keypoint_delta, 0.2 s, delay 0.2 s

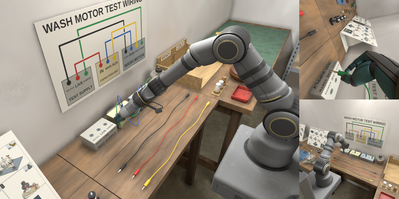R -126 604 671, -48 82 30, -67 -12 -73, 1, tips 14 30 104, 13 50 106, 6 36 57. Base. Camera 742, 0 60 80, 100 0 0

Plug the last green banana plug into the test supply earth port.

R448532543476472521485478525t502506499i501493498m500501499 B500500500
